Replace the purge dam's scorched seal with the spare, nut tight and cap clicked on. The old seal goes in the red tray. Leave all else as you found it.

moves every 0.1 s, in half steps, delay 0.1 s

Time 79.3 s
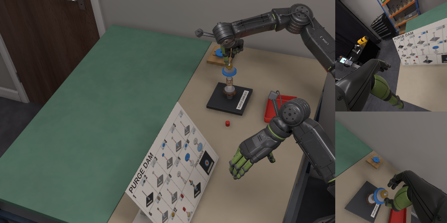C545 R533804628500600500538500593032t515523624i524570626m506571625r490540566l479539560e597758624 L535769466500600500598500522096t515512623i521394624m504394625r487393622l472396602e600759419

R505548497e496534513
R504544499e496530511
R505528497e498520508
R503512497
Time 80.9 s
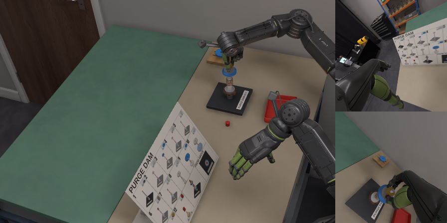C545 R533811628500600499499501600019t518530624i524565625m506565624r490540563l479539557e602771632 L535769466500600500598500522096t515512623i521394624m504394625r487393622l472396602e600759419

R502496501501402503500t498511497m500496499r500500497
R504496499501400503500t496514496i499492498m500495499r500500497l500500498
R506494500502400501500t495516495i499493498m500494498r500500497l500500498
R508496500502402501500t493517494i499492498m500492497l500500498
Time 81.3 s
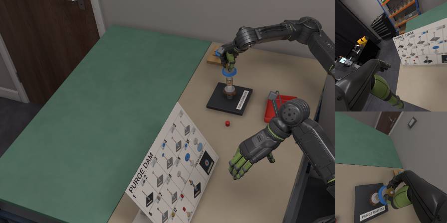C545 R532811628501600500438500578017t521532624i524562625m506565625r490540560l479540554e614787640 L535769466500600500598500522096t515512623i521394624m504394625r487393622l472396602e600759419

R508496502499402502500i499493498r500501497l500501498
R506498502497400501500t491516494l500501498
R505498504500400500500
R505498506500400500500t487513495m500491497r499501499l500501499
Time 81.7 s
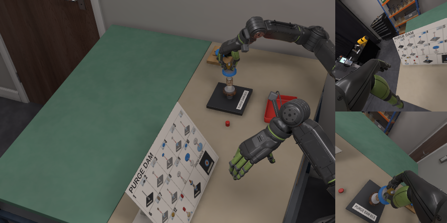C545 R532811627501600500401501516011t524536622i524559624m506565625r490541557l478541552e622798642 L535769465500600500598500522096t515512623i521394624m504394625r487393622l472396602e600759419

R506498508499400502500t494514495i498492498m500490497l500501499
R503498509497402501500
R501498509497408501500i498492497r500501499
R501496509499442502500
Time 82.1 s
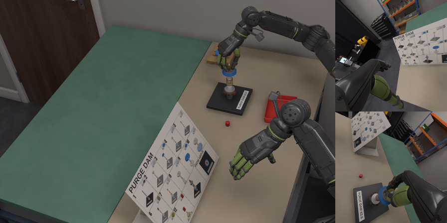C545 R533811627500600501415501447004t527542621i523558625m506563625r490542556l478542551e620794642 L535769465500600500598500522096t515512623i521394624m504394625r487393622l472396602e600759419

R500496508499480502500t490509497i499492497m500490496r500501499
R501496509498496499500
hold
hold
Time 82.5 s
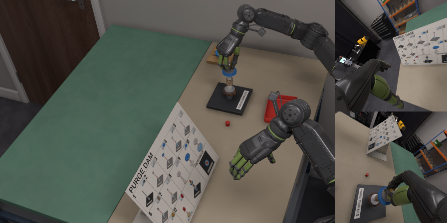C545 R533811627499600500421499438001t528544620i523558624m506563625r490543556l478542551e619793641 L535769465500600500598500522096t515512623i521394624m504394625r487393622l472396602e600759419

R500500508t493506498
Rt492498501i500500499m500497498r500499502l500499501
Rt489481504i501513501m501510500r500498506l501498505
Rt488470504i502522501m501518500l501497506
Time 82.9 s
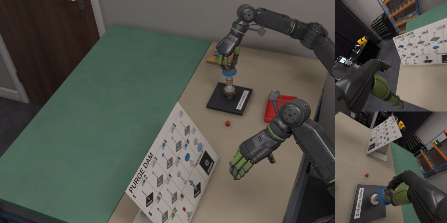C545 R533811628499600500421500438019t524533623i524566625m506569625r490541560l478540554e619793641 L535769466500600500598500522096t515512623i521394624m504394625r487393622l472396602e600759419

Rt487470502i500521501m500518500l501498506
Rt493482500m500510500r500500502
Rt498494500i499504500r500500502
Rr500500502l500500502
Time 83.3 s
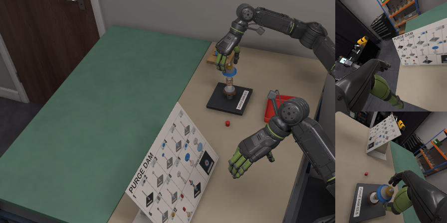C545 R533811629500600500421500439057t514510624i524582625m506582625r490541563l479539558e619793642 L535769466500600500598500522096t515512623i521394624m504394625r487393622l472396602e600759419

Rr500500502
Rt500501500r500500502
Rt500501500
hold
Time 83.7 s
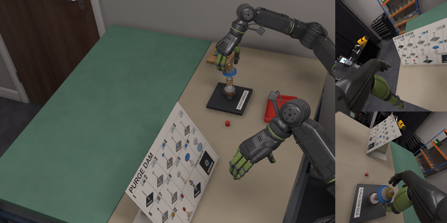C545 R533811628500600500421500439056t515511624i524582625m506582625r490541565l479539560e619793641 L535769466500600500598500522096t515512623i521394624m504394625r487393622l472396602e600759419

hold
hold
R503484497
R503470497
R503460499
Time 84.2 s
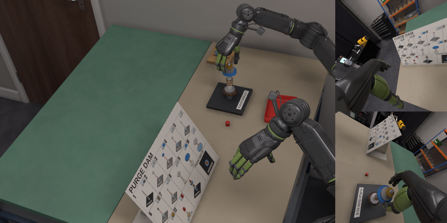C545 R533808628500600500421500439056t515512624i524582625m506582625r490541565l479539560e618792641 L535769466500600500598500522096t515512623i521394624m504394625r487393622l472396602e600759419

R503456499
R503460497
R503466497
R503480499
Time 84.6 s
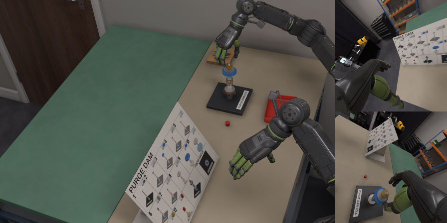C545 R533801628500600500421500439056t515512624i524582625m506582625r490541565l479539560e616788640 L535769466500600500598500522096t515512623i521394624m504394625r487393622l472396602e600759419

R503492499
hold
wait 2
Rt500511500i500489500m500489500
R503496497500508500500t500505500i500497500m500498500l500500499
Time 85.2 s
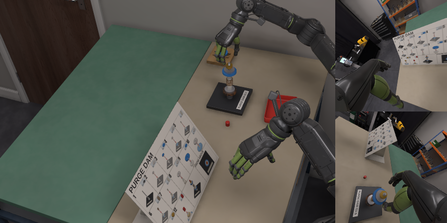C545 R533800628500600500421500439055t515512624i524582625m506582625r490541565l479539560e615788640 L535769466500600500598500522096t515512623i521394624m504394625r487393622l472396602e600759419

R503496499501542498500i500497500m500497500
R504498499501580498500t500504500i500495500m500495500
R504498499502596501500t500504500i500495500m500495500l501500500
R503496497502600501500t500504500i500495500m500495500
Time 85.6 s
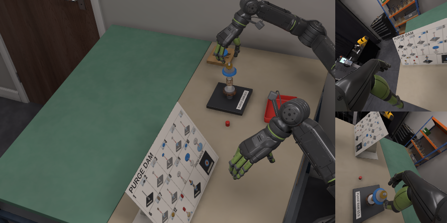C545 R533800628501600501401501484037t515520625i524572626m506573625r490541565l478539559e619792642 L535769466500600500598500522096t515512623i521394624m504394625r487393622l472396602e600759419

R501496496500600500500t500506499i500496499
R501496496500600500500t501514497i499493498m500494498r500500498l500501498
R501496498500600500500t500504500i500498500m500498500r500499500l500501500
R501498498498600499500t500496501i500503501m500501501l500500501e460450486 Le499500502
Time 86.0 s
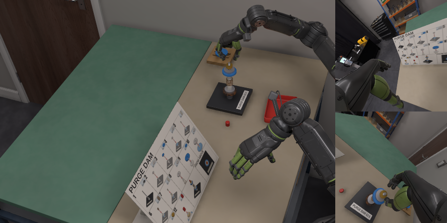C545 R533800628500600500412500547023t515530623i523567624m506569624r490541565l479539558e616788641 L535769466500600500598500522096t515512623i521394624m504394625r487393622l472396602e600759419

R501498496499600497500
R503494499501598498500r500500501
R503500497501586498500e451442470
R501500496501576498500e462432467
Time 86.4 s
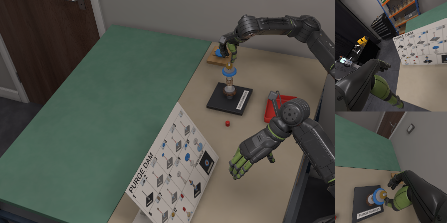C545 R533800628500600499472501596032t515523624i523571625m506571626r490540566l479539560e606776635 L535769466500600500598500522096t515512623i521394624m504394625r487393622l472396602e600759419

R501498496501576498500e465416458
R503496497501586498500e460404441
R501496498500582500500e458420439
R498496499499550502500
